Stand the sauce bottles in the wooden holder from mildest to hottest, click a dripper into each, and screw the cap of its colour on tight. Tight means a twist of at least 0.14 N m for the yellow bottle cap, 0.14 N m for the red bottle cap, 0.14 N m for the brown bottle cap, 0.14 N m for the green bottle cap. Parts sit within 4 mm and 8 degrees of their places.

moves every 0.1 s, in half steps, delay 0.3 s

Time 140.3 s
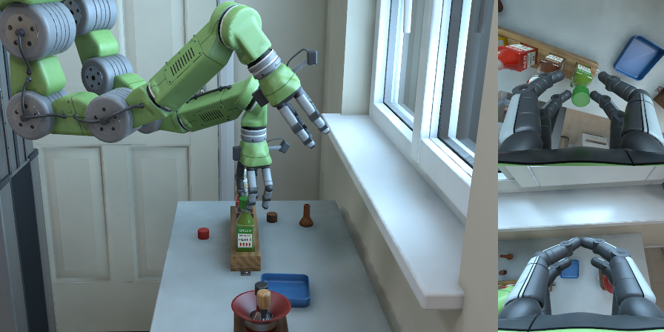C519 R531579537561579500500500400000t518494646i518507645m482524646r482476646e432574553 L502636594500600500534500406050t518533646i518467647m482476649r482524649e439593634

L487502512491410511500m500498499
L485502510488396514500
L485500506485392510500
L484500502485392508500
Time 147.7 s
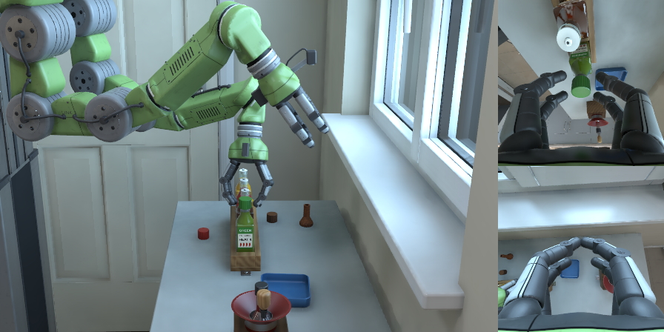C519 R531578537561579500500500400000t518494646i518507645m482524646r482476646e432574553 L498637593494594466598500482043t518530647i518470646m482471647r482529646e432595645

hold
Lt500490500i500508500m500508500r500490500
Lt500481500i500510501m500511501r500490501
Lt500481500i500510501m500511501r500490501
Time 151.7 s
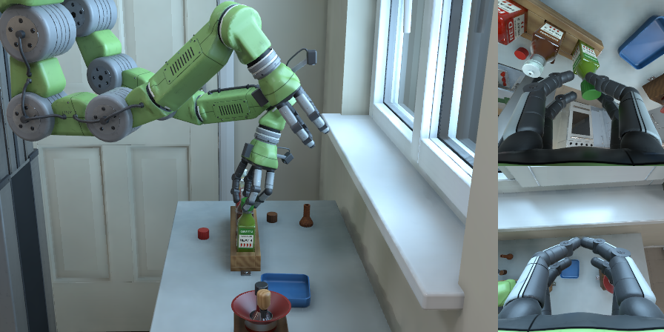C519 R531578537561579499500500400000t518494646i518507645m482524646r482476646e432574553 L498637593470594483549500413020t518516643i518480646m482485646r482532651e447585637

Lt502498503r500494498
Lt501494501m500500499r500497497
hold
Lt500498500
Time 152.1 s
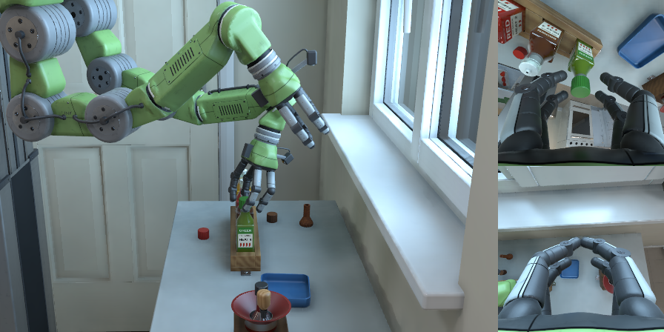C519 R531579537561579500500500400000t518494646i518507645m482524646r482476646e432574553 L498637593470594483549500413048t518535646i518471647m482470647r482531649e447585637

hold
Lm500499500
L498480502504486502500
L498456502511468505500
L502440504519448506500
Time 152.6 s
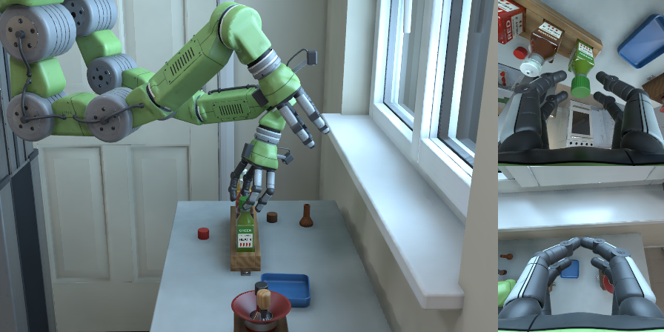C519 R531579537561579500500500400000t518494646i518507645m482524646r482476646e432574553 L498637593470594483549500413043t518530646i518471647m482471647r482530647e447585637

L505438507523434507500
Re502502500 L514450512525426509500e508440501
L522468519525422509500
L531488523525420507500
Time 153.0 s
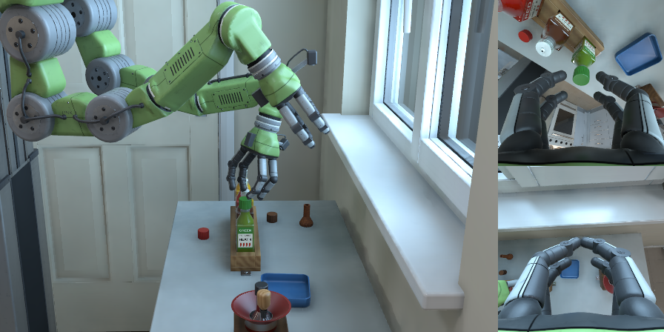C519 R531579537561579500500500400000t518494646i518507645m482524646r482476646e432574553 L499628593472595484571509430043t518530646i518470647m482470647r482530647e447580637

L533504526523418507500
L536510530523418507500
L538514532523416505500
L534516532523414505500e521494508
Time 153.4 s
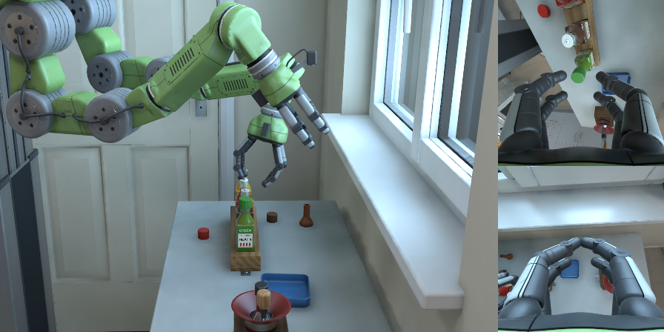C519 R531579537561579500500500400000t518494646i518507645m482524646r482476646e432574553 L504623597475596486596523482043t518530646i518470647m482470647r482530647e449570637

L531518537523412505500e519498510
L529516539523410505500e516500512
L527518543523408505500e514504514
L522520548523406503500e508508517
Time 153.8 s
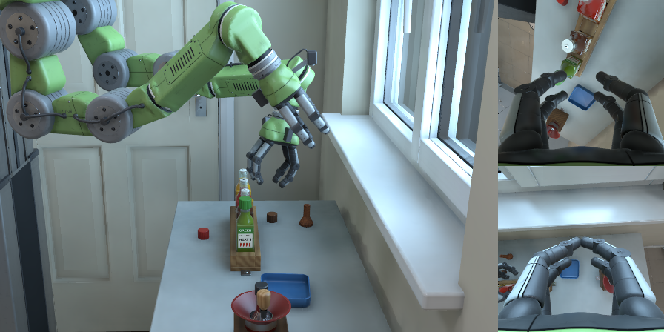C519 R531579537561579500500500400000t518494646i518507645m482524646r482476646e432574553 L512626603478597487586526545043t518530646i518470647m482470647r482530647e453567639

L520522550523404503500e504508520
L516522552521402504500e502508520
Re502498500 L515524555521400504500e503518522
L517522554520396502500e503514522
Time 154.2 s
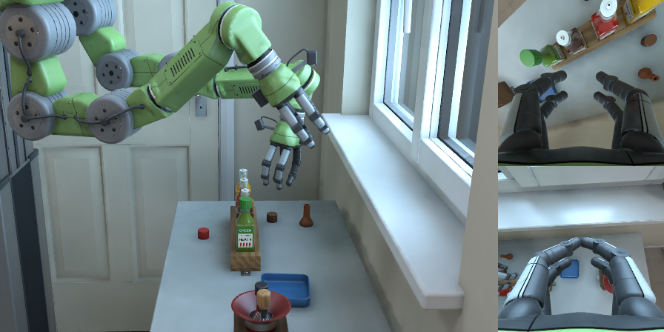C519 R531579537561579500500500400000t518494646i518507645m482524646r482476646e432575553 L518631613482598490536516592043t518530646i518470647m482470647r482530647e456567642

L517524554518394502500e503508522
L515524557516394502500e503512522
L513528557516394502500e501516522
L508530553516392500500e496512521
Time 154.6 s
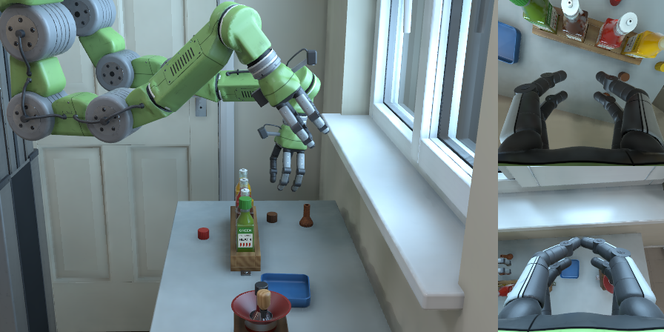C519 R531578537561579500500500400000t518494646i518507645m482524646r482476646e432574553 L523636624486599492464502593043t518530646i518470647m482470647r482530647e456570646

L504530552516392498500e494510519
L500534552514392498500e490518519
L496536551512392499500e486526520
L490538548512392497500e482528518
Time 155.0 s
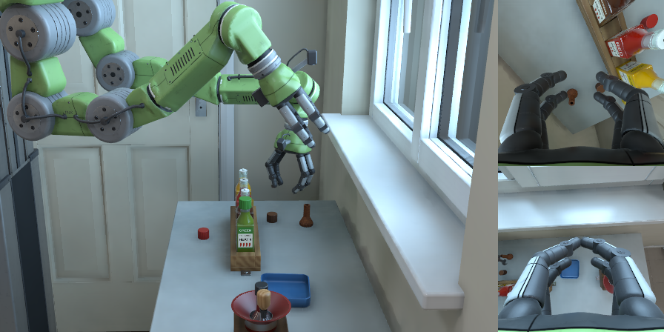C519 R531578537561579500500500400000t518494646i518507645m482524646r482476646e432574553 L526642635490599494409493540043t518530646i518470647m482470647r482530647e456572651

L487540544510392497500e478524517
L483544544510392497500
L481544545507392495500
L482542538505402495500
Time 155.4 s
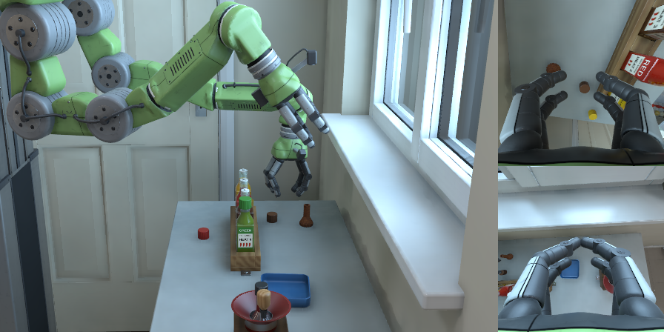C519 R531578537561579500500500400000t518494646i518507645m482524646r482476646e432574553 L525650645494600497408494462043t518530646i518470647m482470647r482530647e452577655

L484540534505416495500
L488536522504442498500
L493530511502470498500
L498518504
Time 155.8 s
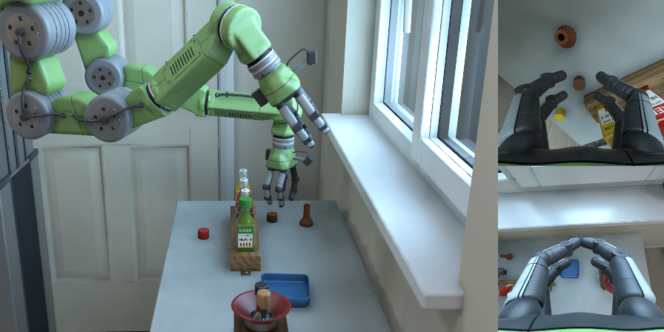C519 R531578537561579500500500400000t518494646i518507645m482524646r482476646e432574553 L522660654498600499457498410043t518530646i518470647m482470647r482530647e447581659

hold
L498498500500500498500
hold
hold
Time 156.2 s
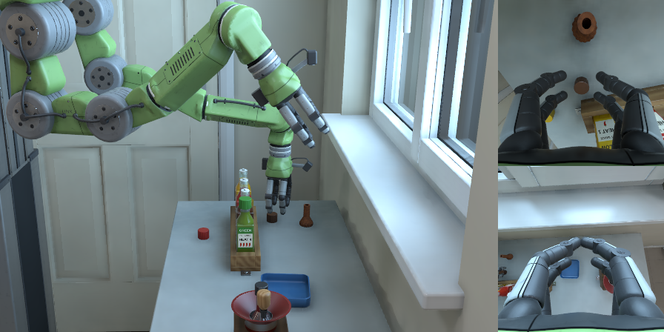C519 R531579537561579500500500400000t518494646i518507645m482524646r482476646e432574553 L521665656499600500477500403043t518530646i518470647m482470647r482530647e446583660

hold
hold
L500518498
L500536496500500502500
L498538498
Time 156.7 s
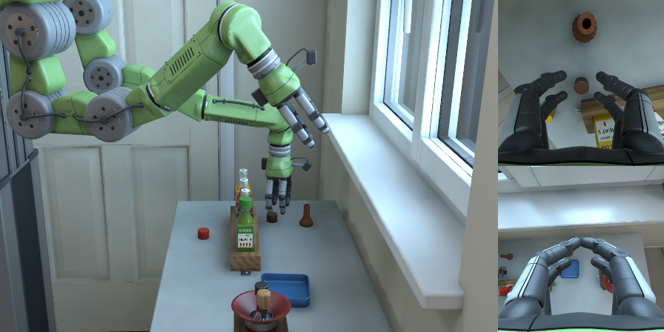C519 R531578537561579499500500400000t518494646i518507645m482524646r482476646e432574553 L521665656500600500477500403043t518530646i518470647m482470647r482530647e446583660

L498526500
L496514500
hold
hold
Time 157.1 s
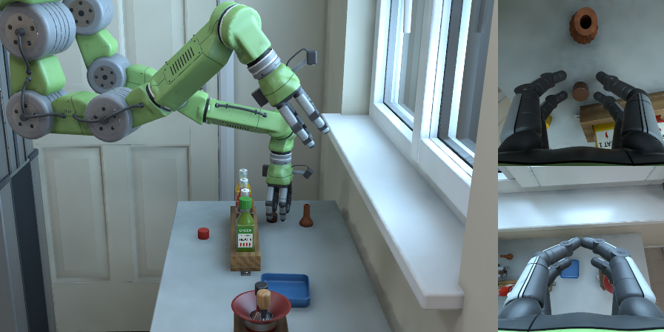C519 R531579537561579499500500400000t518494646i518507645m482524646r482476646e432574553 L521671656499600500477500403043t518530646i518470647m482470647r482530647e448584659

L498498500
Lt500498500i500503500m500503500r500497500
Lt500492500i500509500m500508500r500491500
Lt500494500i500505500m500506500r500495500
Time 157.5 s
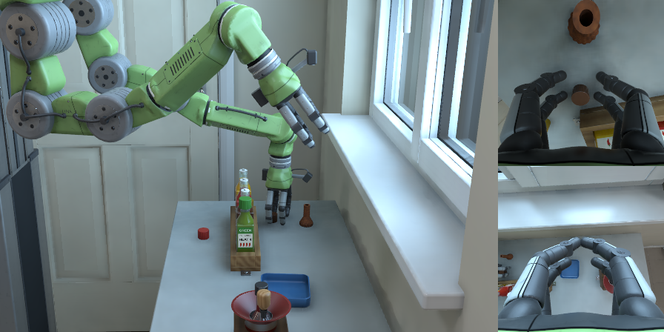C519 R531578537561579499500500400000t518494646i518507645m482524646r482476646e432574553 L521673656499600500477500403043t518530646i518470647m482470647r482530647e448585659

Lt500490498i500514496m500514496r500486496
Lt500499500i500502500m500502500r500498500
Lt500496501i500504501m500500501
Lt500492498i500511497m500514496r500486496
